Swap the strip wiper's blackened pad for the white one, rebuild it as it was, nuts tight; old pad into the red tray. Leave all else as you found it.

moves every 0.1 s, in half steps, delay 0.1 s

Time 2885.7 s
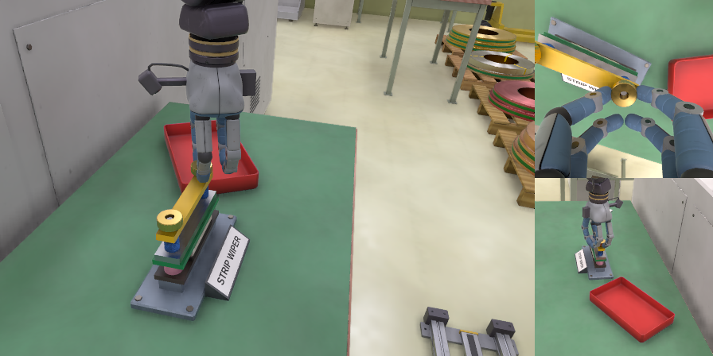C533 R488576377500600500473500596024t518481646i518521646m482507642r482493642e540456323

R496498504500470500500t500512496
R497498506500450502500m500498500r500502500
R495500509500428502500t500511496i500484495m500499500r500501500
R493500511500410500500t500509497i500488496m500502501r500498501
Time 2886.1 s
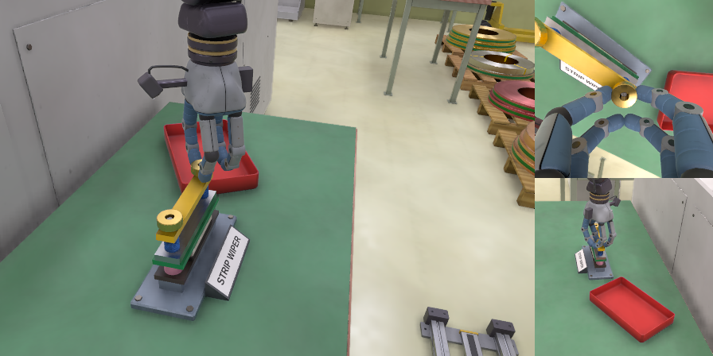C533 R487576378500600500444499583024t519481646i518521646m482507642r482493642e540456324

R487500512500398500500
R487500510502394500500t499508498i500490497m500503501r500497501
R487498508502392500500t499507498m500503501r500497501
R485498506502392500500i501492498m500503501r500497501
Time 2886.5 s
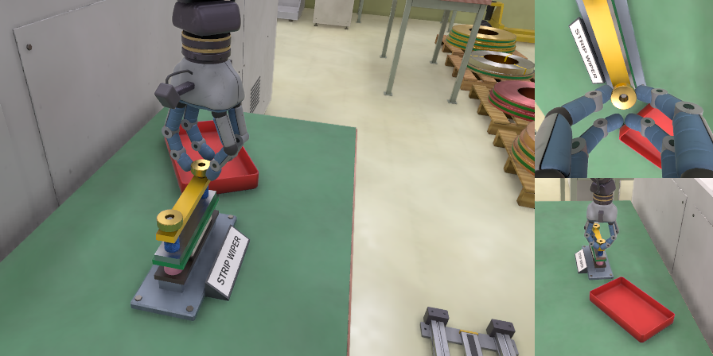C533 R484576380500600500403500525024t519480647i518521646m482509643r482490643e538457325

R484500502500394500500t499506498i501493498m500504501r500496501
R484500500500394502500i501493498
R484500498500394502500t499507498i501493498
R485500492502394500500t499508497i501491497m500499500r500501500
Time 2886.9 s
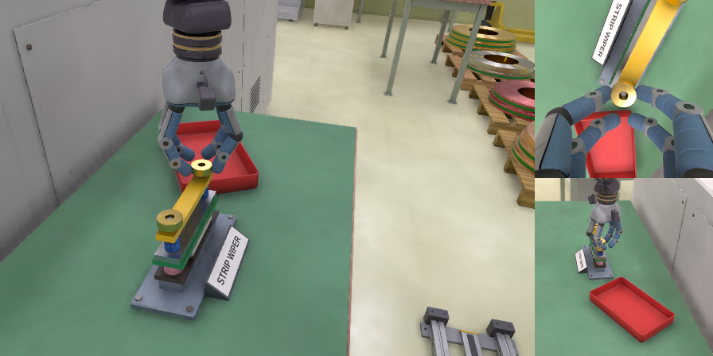C533 R482576379500600499412500453025t519480647i518521646m482513644r482487644e536458326

R485500492502394500500t499511496i501488496m500495498r500505498
R488500485502394500500i501486496m500494498r500506498
R490498485500394502500i501486495
R492498485500394502500i501487496
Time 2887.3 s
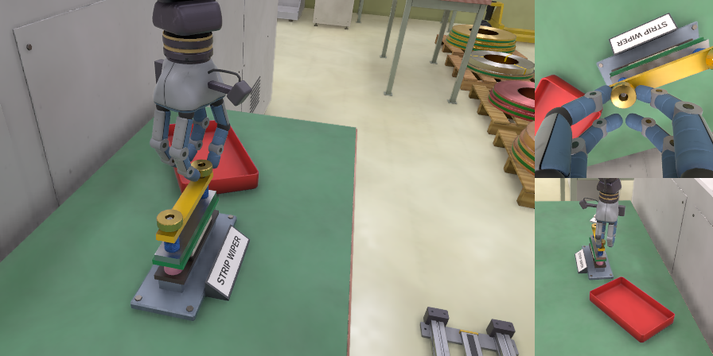C533 R479576377500600500466500406024t519480647i518520646m482508642r482492642e535458325

R498500482500394500500i501489496m500501500r500499500
R500500482502394502500t499509497i502490497m500502501r500498501
R500500484500402502500i502492497m500503501r500497501
R505500487500420500500t499508497i502492497m500503501r500497501
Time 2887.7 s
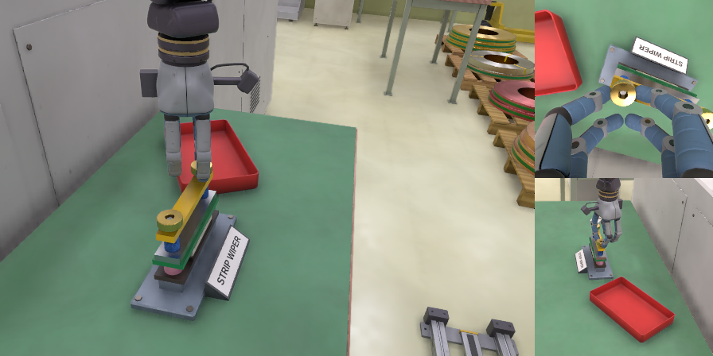C533 R479576375500600500529501404024t519479647i518520646m482509643r482491643e535457323

R503500492500446500500t499509497i502491497
R501500494500474500500t500511497i502489497m500499500r500501500
Rt500513495i502486495m500495498r500505498
Rt500514495i502485495m500494498r500506498
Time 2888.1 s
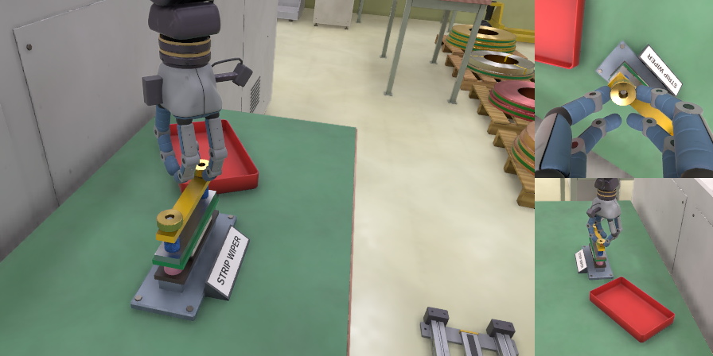C533 R480576373500600500558500419024t519480647i518520646m482509643r482490643e536457322

Rt499512496i502486496m500496499r500504499
R500500500500504500500t500506498i501493498m500500501r500499500
R500500500500510500500t500499500i500500501m500502501r500498501
R498500502500522500500i500501500m500503501r500497501
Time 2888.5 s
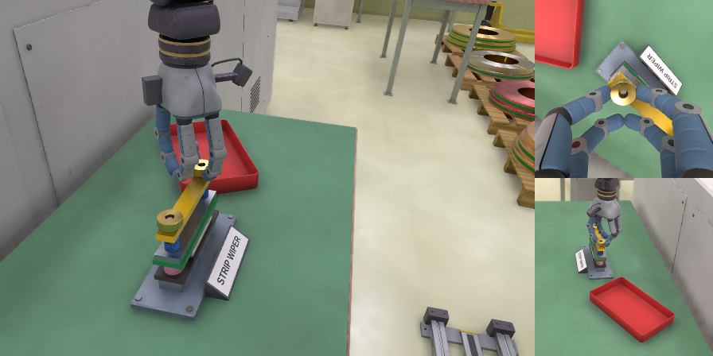C533 R479576373500600500556500417025t519479647i518520646m482507643r482492643e536457322

R498500504500536500500m500503500
R497500508500560500500t500500499i500501499m500503500r500497500
R498500514498588500500t500499500i500501500
R498500516498608500500t500496500i500505500m500506501r500494501
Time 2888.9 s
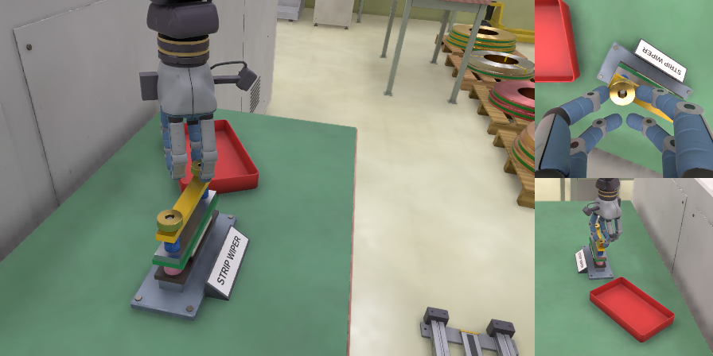C533 R479576375500600500519500402029t519477647i518522646m482511643r482489643e536457323

R502500518498614500500t500493499i500508500m500513502r500487502
R504500518500616498500t500495500i500507500m500514503r500486503
R508502517500616498500i500503500m500512502r500488502
R512502513500616500500
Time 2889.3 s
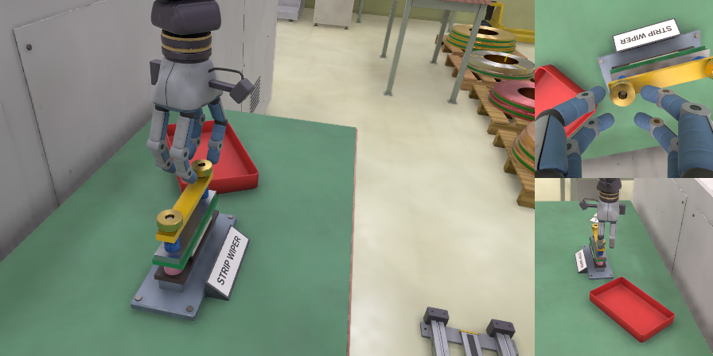C533 R480576378500600500443500418041t519471647i518529646m482524646r482476646e535458325

R513500511498616500500t500501500m500504501r500496501
R515498508498616500500
R517500506498616500500
R518500502500616500500
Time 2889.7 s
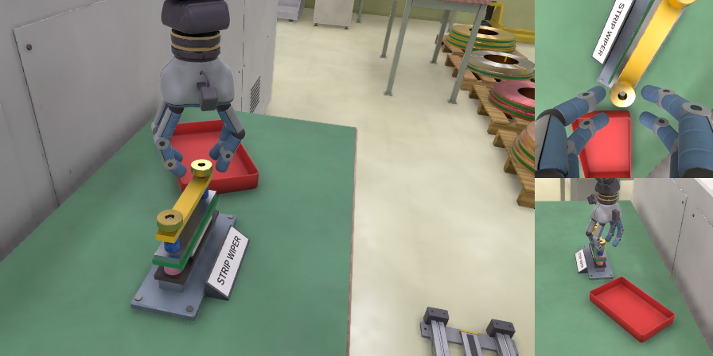C533 R483576380500600500401500486040t519472647i518528646m482528647r482472646e537458326

R518502498500616500500
R515500494500616500500
R515500492498616500500
R513500488498616500500
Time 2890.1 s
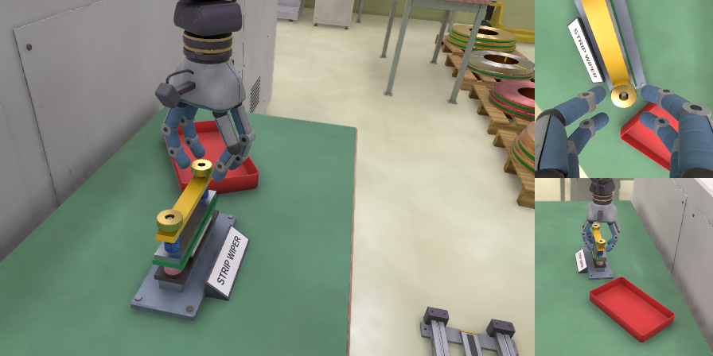C533 R486576379500600500422500562040t519472647i518528646m482528647r482472647e539457325

R511500487498616500500
R506500483498616498500
R504500483498616498500
R500500482500616500500
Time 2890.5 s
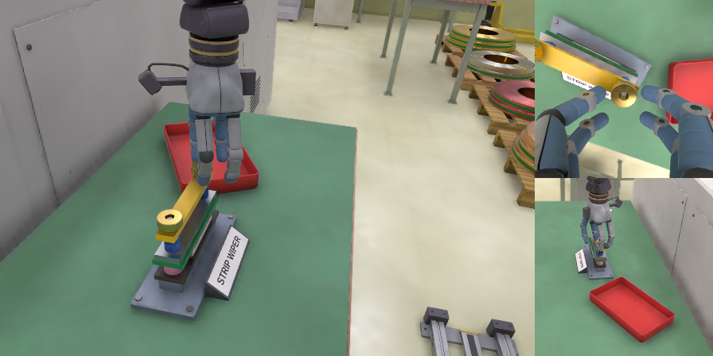C533 R488576376500600500491500600040t519472647i518528646m482528647r482472647e540455323

R498500482500616500500
R494500483498616500500
R490500487498616500500
R486500487500616500500
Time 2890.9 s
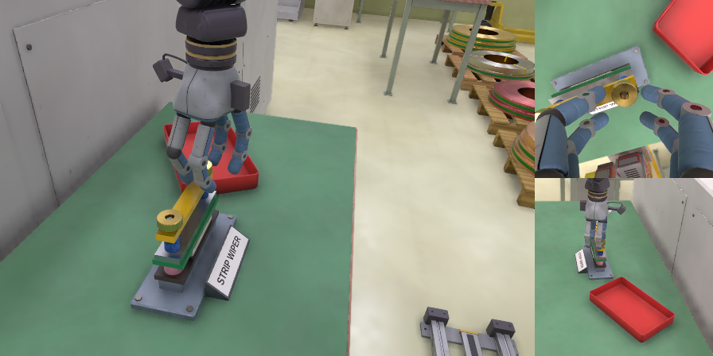C533 R487576373500600500566500575040t519472647i518528646m482528647r482472647e540455321

R485500490500616498500
R485500494498616500500
R484502498498616500500
R482500500498616500500
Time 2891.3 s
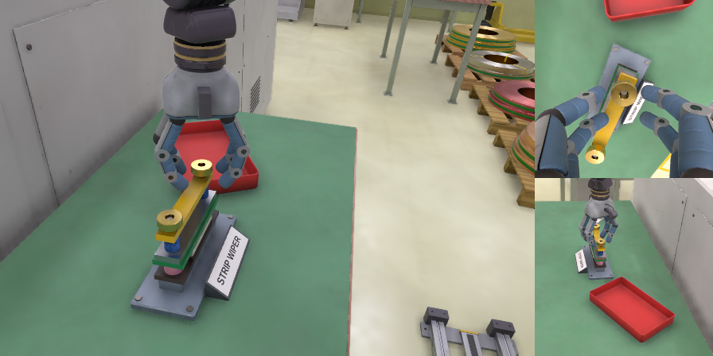C533 R484576371500600500600500503040t519472647i518528646m482528647r482472647e538455321

R482500502500616498500
R488500503500592500500
R492502503500548500500
R498500502
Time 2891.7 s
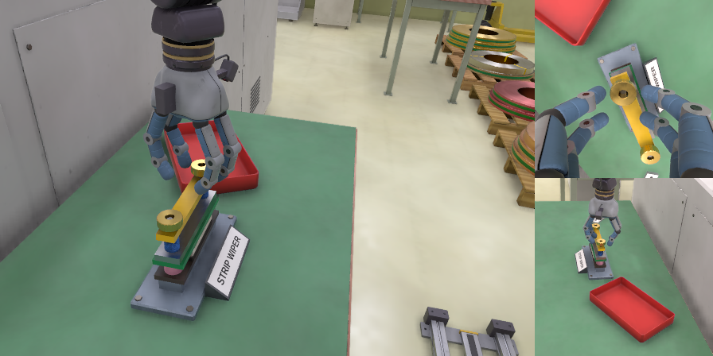C533 R481576372500600500584500445040t519472647i518528646m482528647r482472647e537456321

hold
R502500500500500500500
hold
R500500500
Rt500504500i500497500m500496500r500503500
Rt500505500i500494500m500495500r500505500
